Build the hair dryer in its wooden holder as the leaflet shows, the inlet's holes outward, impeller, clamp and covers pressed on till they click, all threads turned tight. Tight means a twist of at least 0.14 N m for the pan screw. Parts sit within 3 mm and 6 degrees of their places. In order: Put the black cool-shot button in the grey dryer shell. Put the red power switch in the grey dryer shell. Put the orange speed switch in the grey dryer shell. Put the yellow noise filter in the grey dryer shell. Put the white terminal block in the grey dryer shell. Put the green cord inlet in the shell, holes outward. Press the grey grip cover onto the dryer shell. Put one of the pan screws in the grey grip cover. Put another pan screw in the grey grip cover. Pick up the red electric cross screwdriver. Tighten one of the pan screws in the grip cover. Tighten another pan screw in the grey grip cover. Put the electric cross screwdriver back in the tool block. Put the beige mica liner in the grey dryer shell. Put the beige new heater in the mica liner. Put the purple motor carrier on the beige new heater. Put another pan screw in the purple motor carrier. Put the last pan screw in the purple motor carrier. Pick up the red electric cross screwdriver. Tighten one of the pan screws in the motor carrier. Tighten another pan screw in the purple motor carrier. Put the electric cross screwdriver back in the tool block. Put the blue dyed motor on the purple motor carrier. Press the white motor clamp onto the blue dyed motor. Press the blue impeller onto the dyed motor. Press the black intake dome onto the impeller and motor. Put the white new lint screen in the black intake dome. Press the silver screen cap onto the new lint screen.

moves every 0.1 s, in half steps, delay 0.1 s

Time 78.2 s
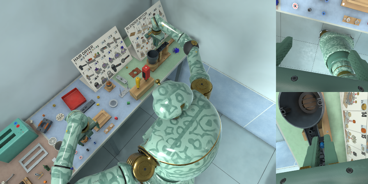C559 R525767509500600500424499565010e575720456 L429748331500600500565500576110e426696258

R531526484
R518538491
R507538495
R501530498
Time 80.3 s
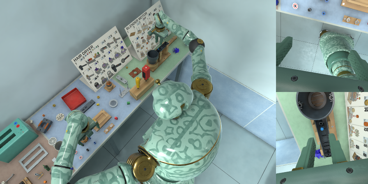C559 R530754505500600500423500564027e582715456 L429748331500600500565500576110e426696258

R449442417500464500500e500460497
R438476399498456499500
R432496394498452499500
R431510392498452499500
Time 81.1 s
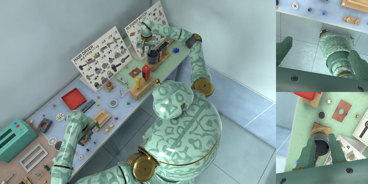C559 R505742466500600501400500510027e575706456 L429748331500600500565500576110e426696258

R430508390499452502500
R430508390499450502500
R430510390499450502500
R431510389497452500500
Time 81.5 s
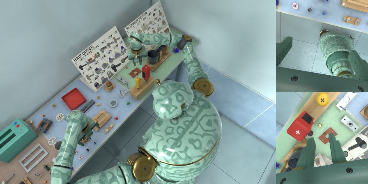C559 R490744443500600501404500473027e560707454 L429748331500600500565500576110e426696258

R433510390497452500500
R431508392499452502500
R431508392499452502500
R430508390499452502500e406506444
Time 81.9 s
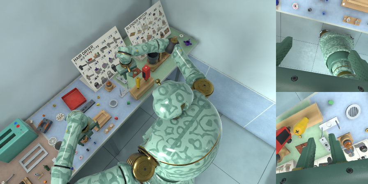C559 R476746420501600501419501441027e541706448 L429748331500600500565500576110e426696258

R430510390499452502500
R430512390499452502500
R433516393499452502500
R443538406499458502500
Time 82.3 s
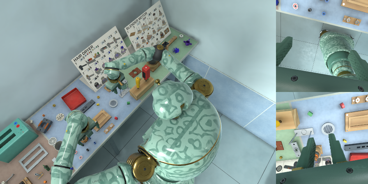C559 R461748396501600501445501416027e521706434 L429748331500600500565500576110e426696259

R451560424497466503500
R468582450497478503500
R482594475499488502500
R493600489
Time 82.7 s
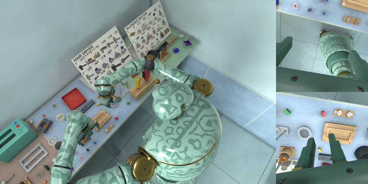C559 R451760380500600501468501405027e510711421 L429748331500600500565500576110e426696259

R498600496e503572497
R501600498
R502596501
R502582501
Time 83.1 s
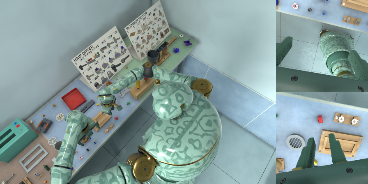C559 R450781379500600500470500405027e510726419 L429748331500600500565500576110e426696258

R500562500
R501534498
hold
hold
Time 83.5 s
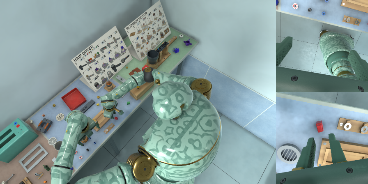C559 R450795379500600500470500405027e511734418 L429748331500600500565500576110e426696258

hold
R510510498500502500500
R518524497500504500500
R520532498
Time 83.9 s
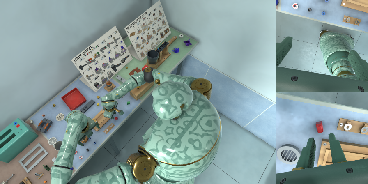C559 R450796379500600500469500405027e511734418 L429748331500600500565500576110e426696258

R514530499499502502500
R507530498
R501528498
R501518498
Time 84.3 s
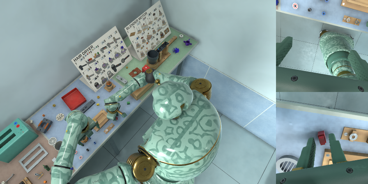C559 R453803378499600500467500405027e513739419 L429748331500600500565500576110e426696258

hold
hold
R500498500
R500498500500500500483
hold
